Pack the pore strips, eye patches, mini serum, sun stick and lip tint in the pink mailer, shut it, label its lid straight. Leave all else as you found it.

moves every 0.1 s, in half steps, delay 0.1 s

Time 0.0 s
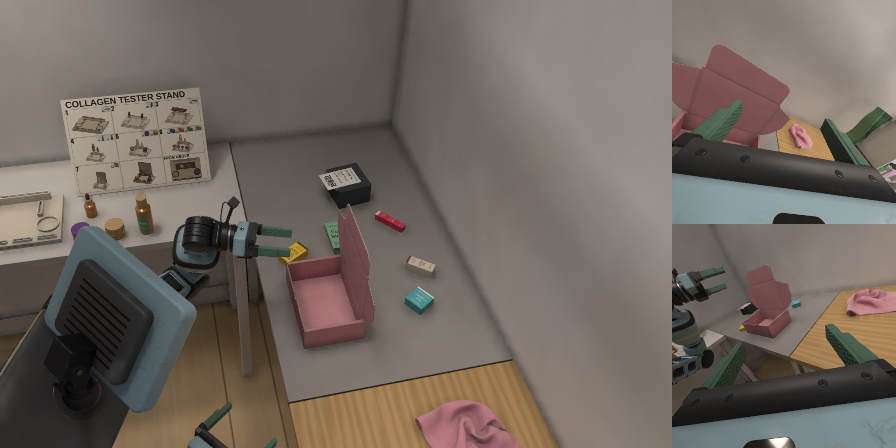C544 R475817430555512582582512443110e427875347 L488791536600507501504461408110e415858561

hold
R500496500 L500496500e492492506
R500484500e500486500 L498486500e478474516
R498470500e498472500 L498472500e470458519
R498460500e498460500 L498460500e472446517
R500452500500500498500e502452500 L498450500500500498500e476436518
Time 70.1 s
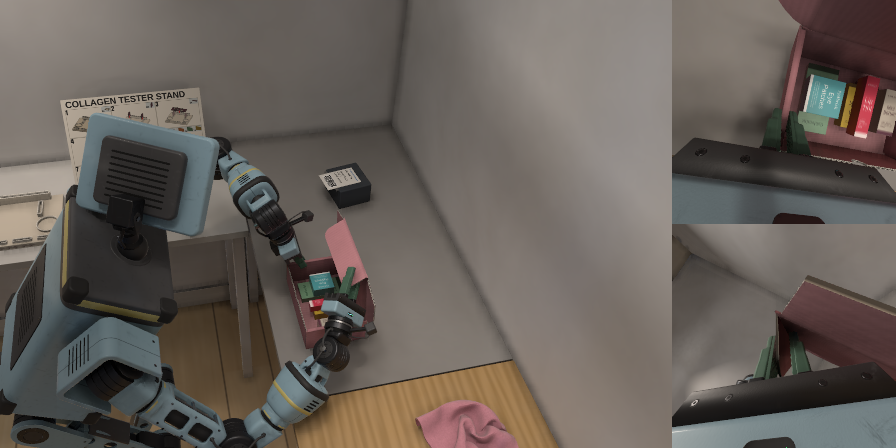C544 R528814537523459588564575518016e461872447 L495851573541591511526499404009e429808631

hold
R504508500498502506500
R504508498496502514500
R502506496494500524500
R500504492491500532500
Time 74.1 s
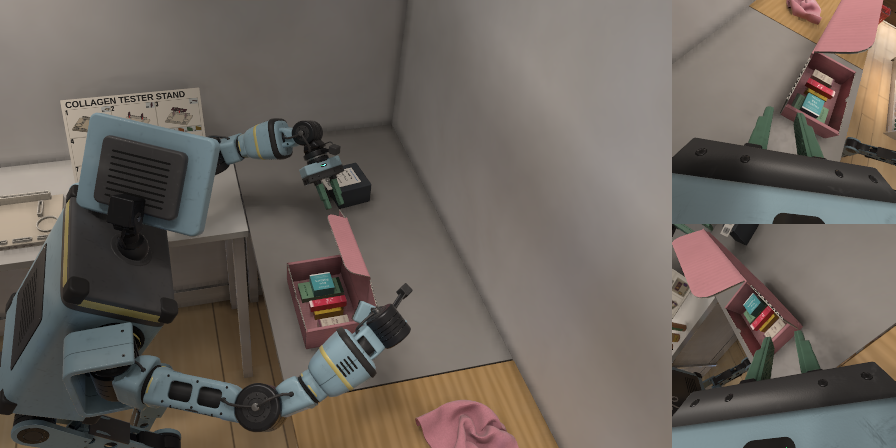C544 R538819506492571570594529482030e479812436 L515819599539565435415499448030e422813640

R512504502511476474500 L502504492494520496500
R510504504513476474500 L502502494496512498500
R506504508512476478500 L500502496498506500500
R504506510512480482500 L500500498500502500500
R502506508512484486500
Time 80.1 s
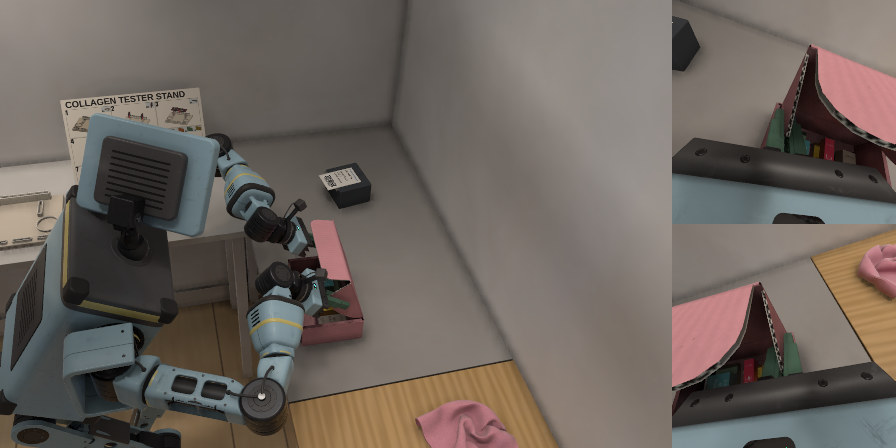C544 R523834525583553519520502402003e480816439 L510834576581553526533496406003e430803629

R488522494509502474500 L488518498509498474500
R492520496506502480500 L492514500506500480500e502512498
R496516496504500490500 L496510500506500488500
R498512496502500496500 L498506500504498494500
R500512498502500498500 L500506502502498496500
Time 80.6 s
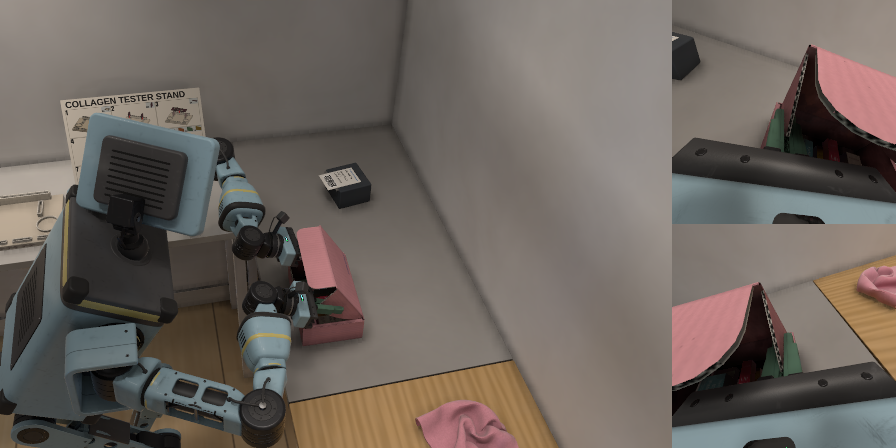C544 R521837524592533521522503402003e479822436 L507837575590534528532495405003e430808631

R500510498 L500504502
hold
hold
R500510500506508502500e506472512 L500504502502498500500
R498510502510514498500e507452526 L500506500504498496500
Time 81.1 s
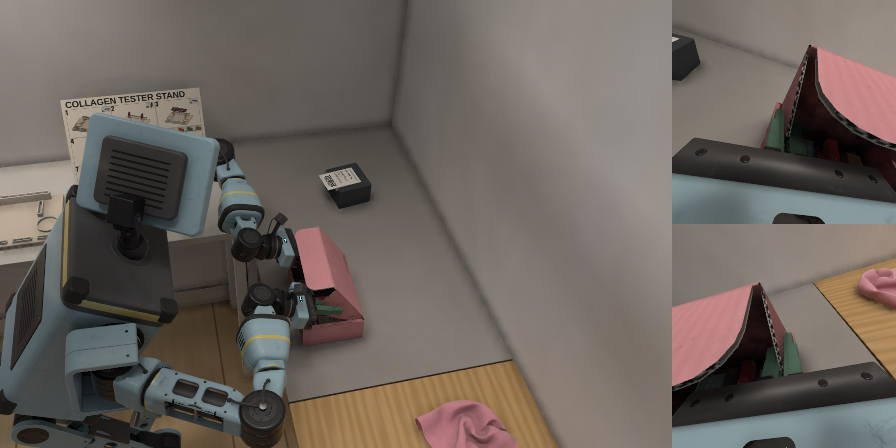C544 R520837524593531521521504402003e479823435 L507838575591532528531495405003e430809631

R496512504508508494500e506438522 L498508502504498492500e504496490
R496514502506502492500e500420520 L498508500502498490500e506488490
R496514500504500492500e495418526 L496510496504498490500e508466482
R498512498502500494500e493424528 L500506500504498490500e509442472
Re494454520 L500504502
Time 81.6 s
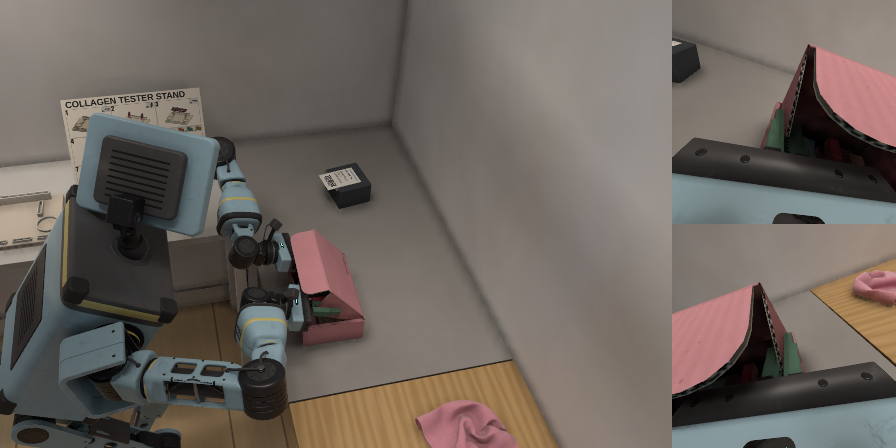C544 R519839524596521517516508402003e480804442 L506840575593522529531494405003e431806629

Le502486492
R502506498
hold
L502502502502496500517
hold
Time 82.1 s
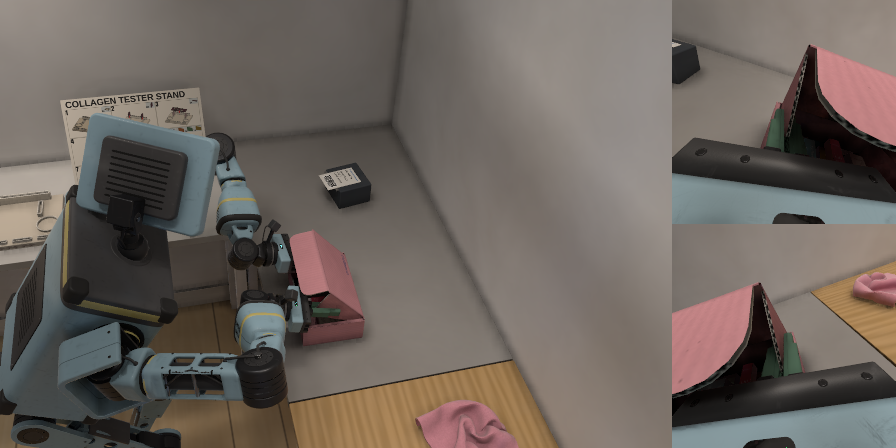C544 R519839524596520518516508402003e479798445 L506840575593521529531494405003e431800627

hold
L502500498500500500500
L498500496
L478498494498500506500
L452496489498500514500
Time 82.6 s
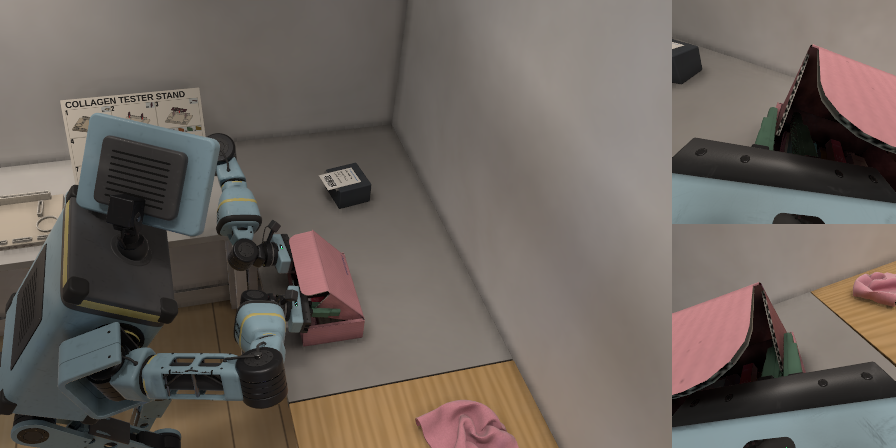C544 R519839524596520518517508402003e479798445 L505840575593522530532494405020e432800626

L428490485496500522500e484470514
L418484490493504530500
L438470519495512530500
L465458545495520528500
R502506500500502502500 L481452550500528524500
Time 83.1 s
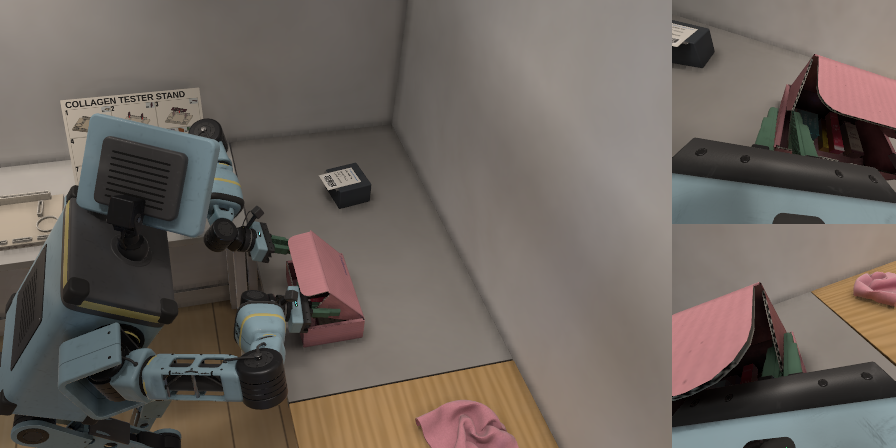C544 R519839524596520518517508402003e479798444 L488835576587544523527497404020e424794633

L487450538504532518500
R502506498 L493446530510532512500
L500444524514534506500e437506537
L502448512516534504500e459518527
L504456498516534504534e480510512
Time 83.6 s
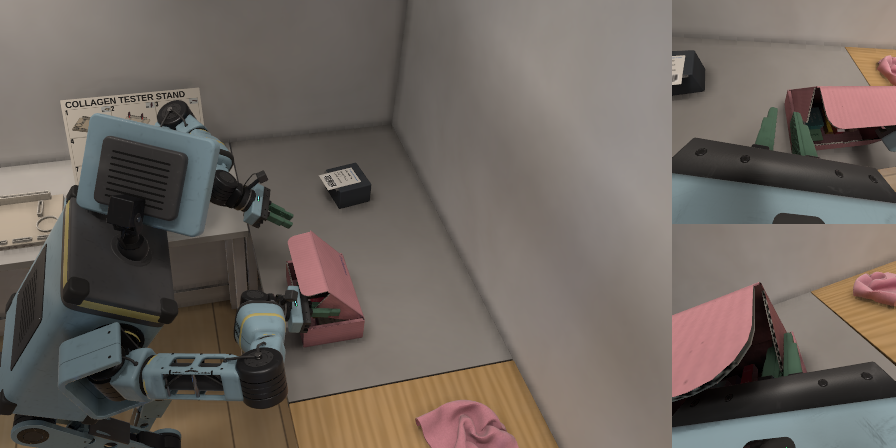C544 R519839524596519518516508402003e479798445 L485820585584554501497508400020e400791650

L508464480516534506500
L513470466514534506500
L515476454514534506500
L515482448512534506500
L519488442512536506500
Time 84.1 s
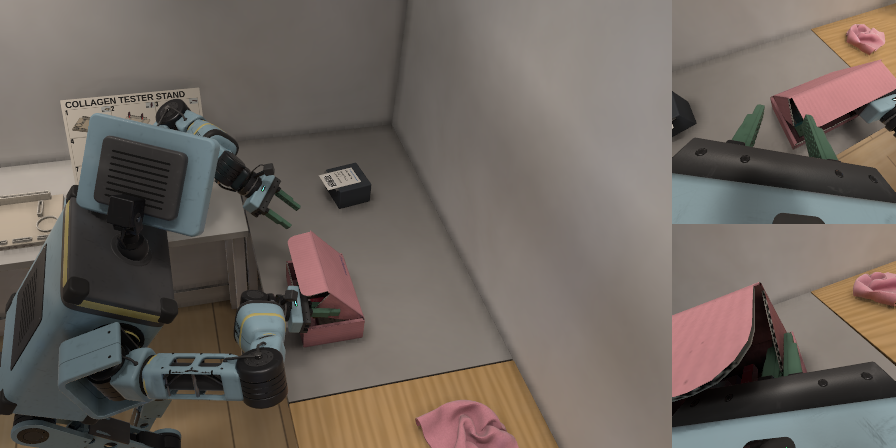C544 R519839524596519518516508402003e479798445 L488811577579559483464520409054e400790649

L523492438512536506500e539480469
L525496435514534506500e545480463
L527498433514534506500
L531502433512534508500
L535504435514534508500
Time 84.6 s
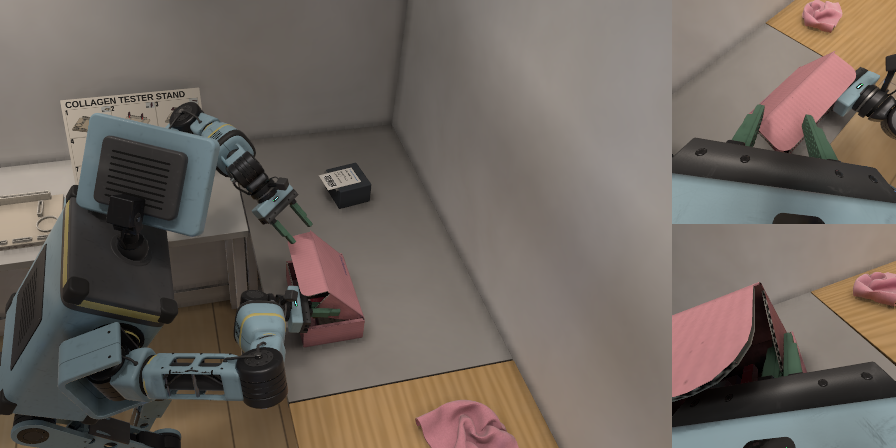C544 R519839524596519518516508402003e479798445 L494809559566567466435527429054e412785640

L537506435514534506500
L537510437514534506500
L535514445516534504500
L531518453514532502500
L523522464512530500500
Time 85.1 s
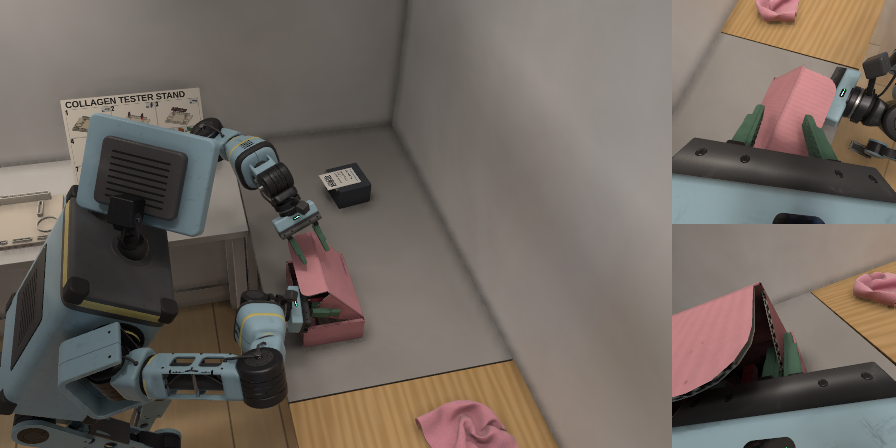C544 R519839524596519518516508402003e479798445 L504812543549577458415531458054e428787624

L514520476512528498500e521508472
L508516488508520498500
L504512496504512498500
hold
L500502500502502500500
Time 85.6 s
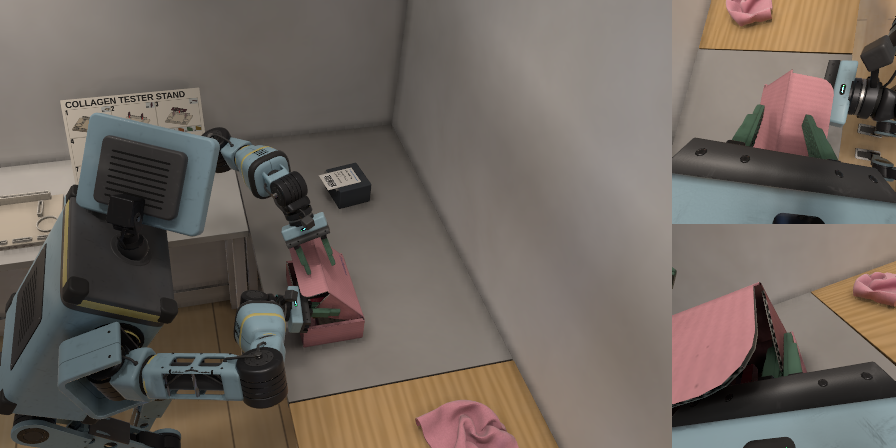C544 R519839524597519518516508402003e479798445 L507816538541580456409534477054e434789618

hold
hold
L498506500500498500500
R502506498500500504533 L496510500498498500500
L496512498498498500500
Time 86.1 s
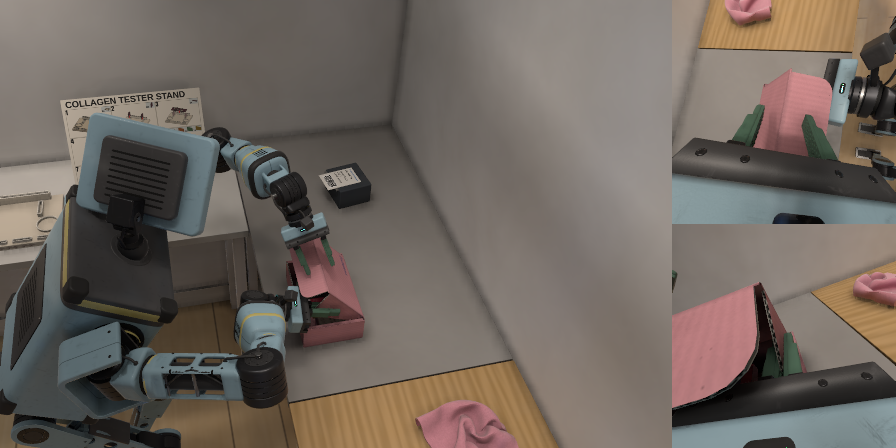C544 R519839524597519518517508402003e479798445 L507817538541580456409535477053e434789618

L496510498
hold
R496500500
R476498494498500506500
R452496485496500512500
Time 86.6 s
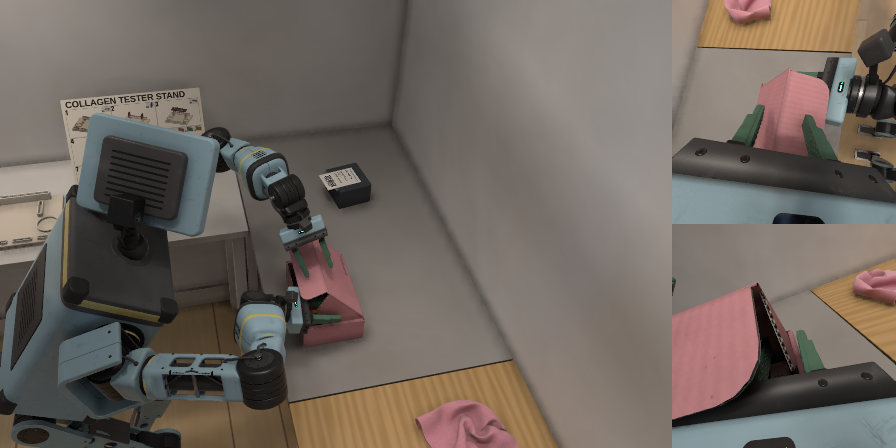C544 R518840524596522518516508402036e479798444 L506818538542579456409534476054e433790619

R426494478496500518500e492480488
R415492470494500524485e488472482
R443482451491492528500
R483476432491482528500
R509478434497476526500
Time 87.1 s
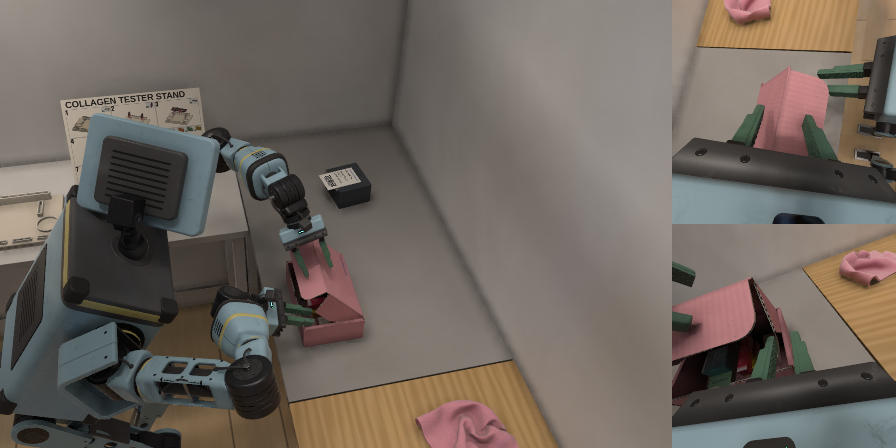C544 R502837514589542520520505402021e476793436 L506818538541579456409534476054e433790619

R525486452501474526500
R550496483507474526500e454512421
R574504512511476526500
R585510528513476526500
R585514536513476526479
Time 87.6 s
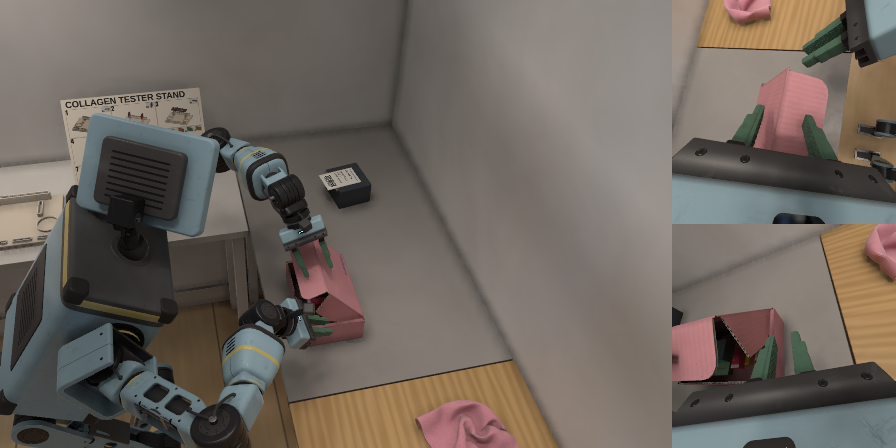C544 R515835508568560542539518410021e463795409 L506818538542580456409534476054e433790619

R581516542511476526500e525504535
R575518548509476526500e533502551
R569522551507476528500
R563526553505476528500
R553532559503476526500
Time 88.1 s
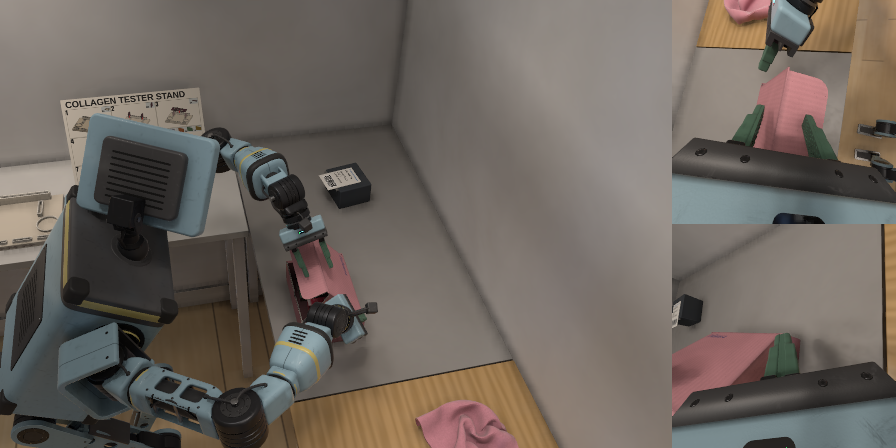C544 R536840520540569560551538423000e471798420 L506818538541580456409534476054e433790619

R543536563501478526500
R527544569498480524500
R508554574496484520500
R493546562494490512500
R481528544496496506500
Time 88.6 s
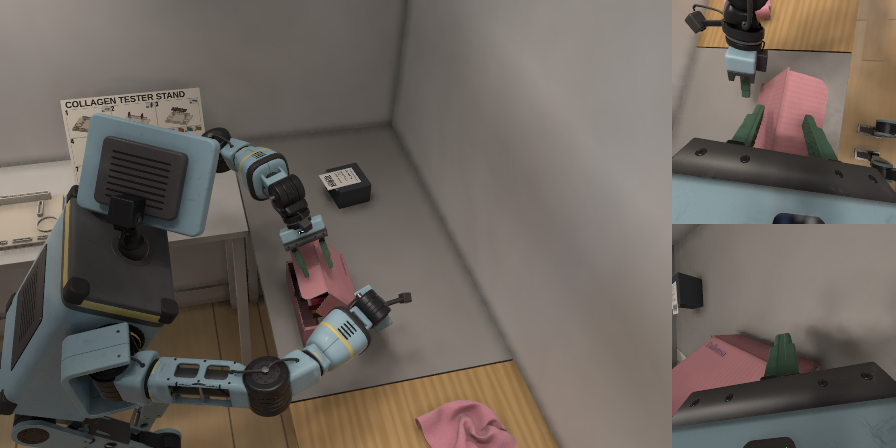C544 R543851539511576564555549432000e481810447 L506818538541580456409534476054e433790619

R486512522
R494504506
R498504502
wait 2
R492504500
R482504500 L502502500
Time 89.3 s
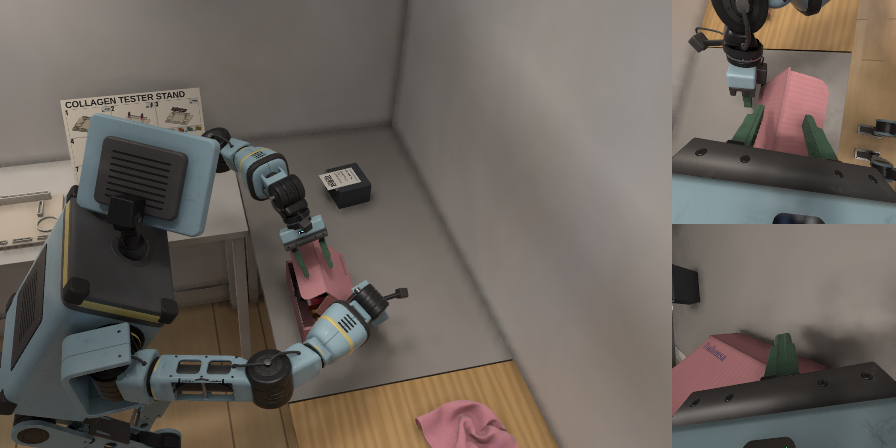C544 R541854543509577563555549432000e482811453 L506818538541580456409534476054e433790619

R480506500 L502514500
R484506500 L502528500
R490504502 L502538498
L500540498
L500542500
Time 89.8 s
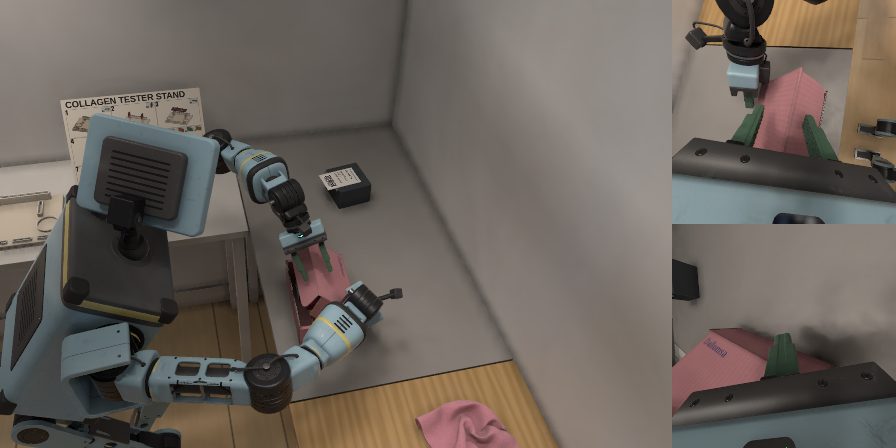C544 R537854542509577563555549432000e482810449 L505823538541580456409534477054e434792620

L500540502
L500540502
R500504500 L500540502
L498540502e498510508
L494542502
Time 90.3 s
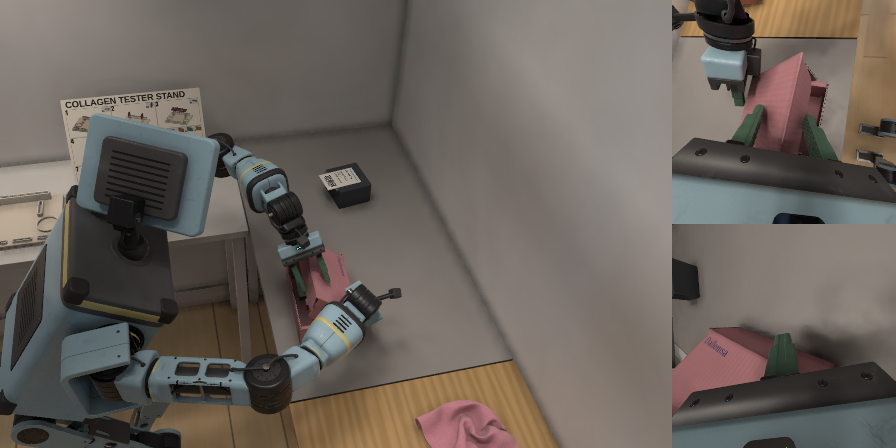C544 R537854543509577563555549432000e482810449 L505833537541579456409534476055e434797622

L492542502
L488540504502498502514
L478530506
L468516509500500502500
L466516507
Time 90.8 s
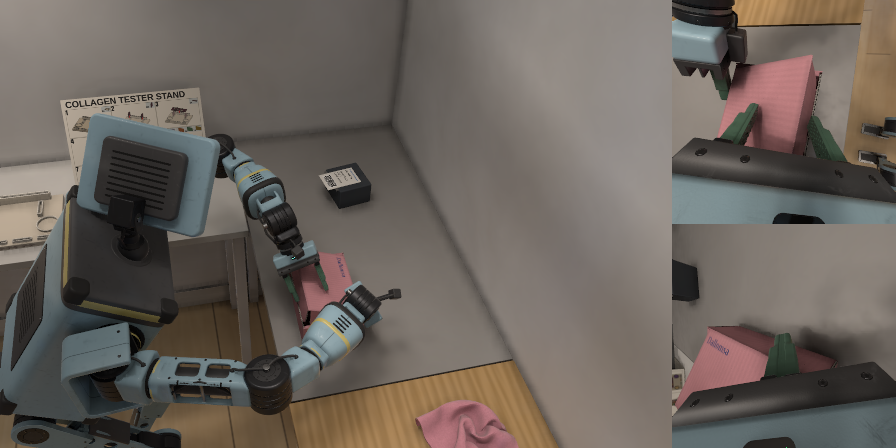C544 R537854542510577563555549432000e482810449 L501842538542579456409535476070e433799624

L472524501
L482532500
L490532498
L494530498
L496524498
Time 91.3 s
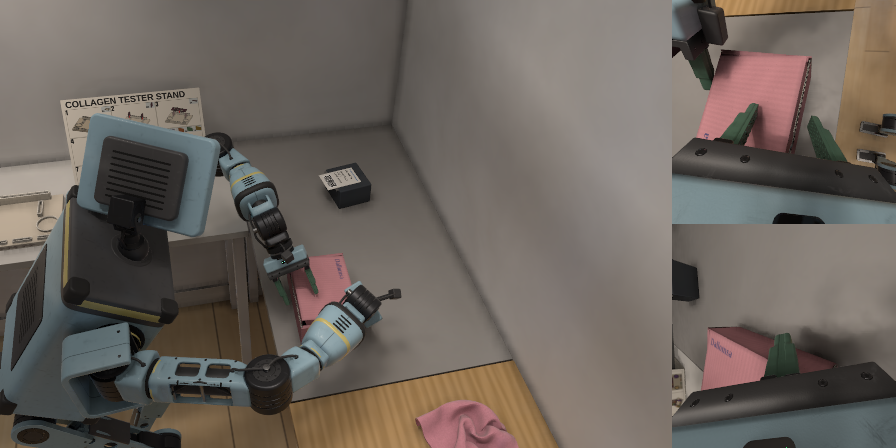C544 R537854542510577563555549432000e482810449 L496848539542579456409535476070e431802628

L498514500
L498506500
hold
hold
hold
R512480502 L500478504
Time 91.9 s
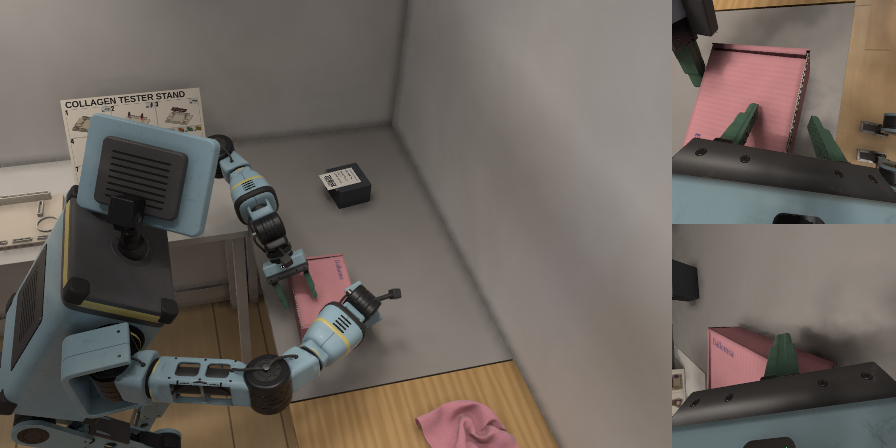C544 R537854542510577563555549432000e482810449 L495851539542579456409535476070e431803628

R520460500498498500500 L498456512502498500500e488472508
R508448484488490496500 L493446544502496496500e469468527
R491446464480482492500 L484456578502496494500e449482553
R477452450478480490500 L482470598502498492500e437496565
R467464445476478488540 L484480602502498492500
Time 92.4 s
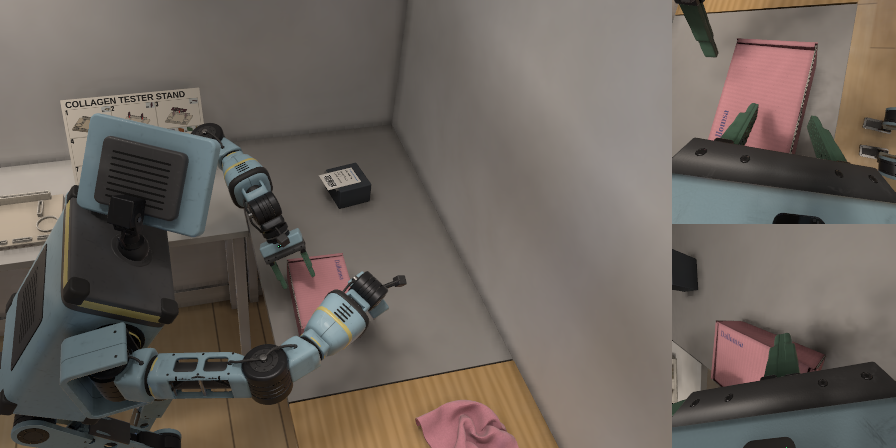C544 R538842537508582556563540433000e481804451 L493840551546578458411538475069e424798635

R463474441476478488500 L484490604504496492500
R463476441478478488500 L486494606506494492476
R463474443478476486500 L490496608506492488500
R463474443478476484500 L494496608508492484500e427512541
R465474447480480484500e477468458 L496498608512490484500e429510537
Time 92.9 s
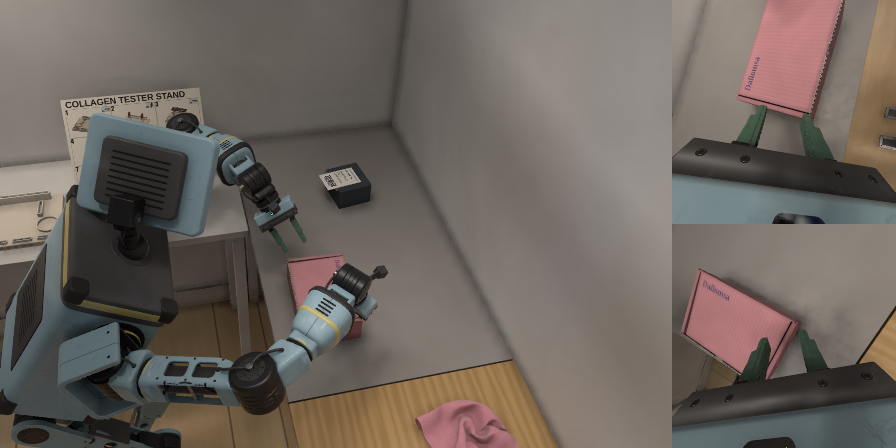C544 R528835521510591539580516443040e477795439 L489838581556575465417549472045e404802651

R469476451484482486500e479470462 L500500608514488482500e429516531
R479480462488484490500 L502502610514488480500e431518527
R486486476492490492500 L504502610514488480500
R492494490494494496500 L506502610514488480500
R498498496498498500500 L506502610514490482500
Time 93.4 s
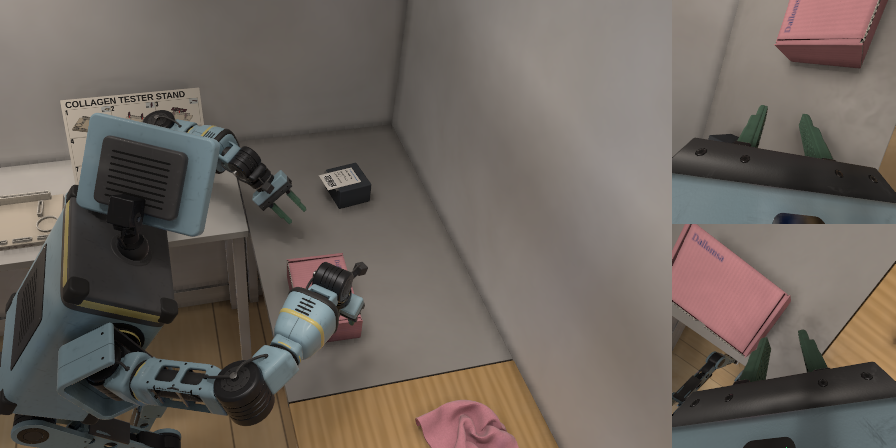C544 R521830511516594530588500453040e472789430 L489837611572567481431566472045e384807659

L506502610512490484500
L506502610512490484500
L508504610512490484500
Re500500500 L510504608512490486500e472506503
L512506602512492488500
